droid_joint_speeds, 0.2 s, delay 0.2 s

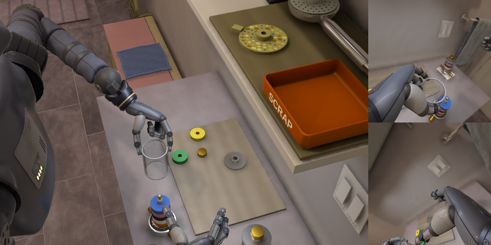R joints -9 28 -5 133 64 -43 60, 428 -85 348, 9 99 -14, 99 -11 -12, 96, tips 15 -12 123, 21 106 124, 4 106 125, -13 107 122, -28 104 102. L joints -41 71 4 139 42 -23 71, 351 192 248, 3 -71 -70, -100 -4 0, 42, tips 14 -8 124, 14 -85 125, 6 -45 62, -10 -43 56, -22 -42 51. Torso joints 903. Camera 379 -590 1140, 5 70 -72, 100 -9 -2

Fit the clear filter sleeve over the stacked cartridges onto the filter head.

[0.00, 0.00, 0.00, 0.00, 0.00, 0.00, 0.00, 0.00, 0.000, 0.000, 0.000, 0.000, 0.000, 0.000, 0.000, 0.000, 0.000, 0.000, 0.000, 0.000, 0.000, 0.000, 0.000, 0.89, -0.73, -0.84, 0.14, -0.44, -0.81, -0.02, 0.72, 0.000, 0.000, 0.000, 0.000, 0.000, 0.000, 0.000, 0.000, 0.000, 0.000, 0.000, 0.000, 0.000, 0.000, 0.000, 0.000]
